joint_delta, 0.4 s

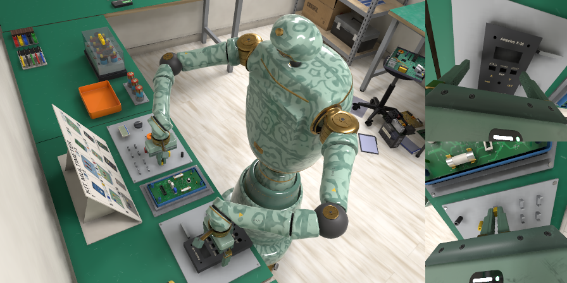R joints 82 33 -89 94 105 -99 4, 504 -153 832, 0 0 -100, 100 -4 0, 8. L joints 91 48 -98 95 111 -91 72, 514 268 854, 0 0 -100, -4 -100 0, 110. Torso joints 290. Base. Camera 880 688 1953, -40 -55 -73, -85 52 8

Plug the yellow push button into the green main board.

R533500501515540472523492 B500500500
